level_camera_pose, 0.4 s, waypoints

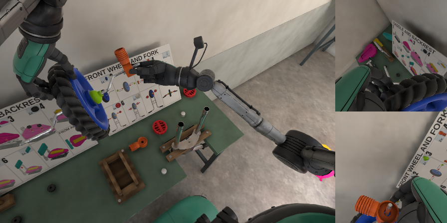R -85 398 404, -95 -16 -27, -31 48 82, 20, tips 14 22 124, 14 70 125, 6 45 63, -10 43 56, -22 42 51. L -238 339 294, 19 97 14, 88 -23 42, 44, tips 15 -17 125, 21 -76 126, 4 -76 125, -13 -75 122, -28 -71 109. Base. Camera 804, 5 84 54, 100 -5 0
R479600351405484473469548582020t500500500i500500500m500500500r500500500l500500500 L441585323519597514588477542044t500500500i500500500m500500500r500500500l500500500 B500500500

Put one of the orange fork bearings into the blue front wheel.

R470601346405484473469548582005t501518496i503483496r500499500l501500500 L441584323519597515588476542029t503453481i499528492m500515496r500507499
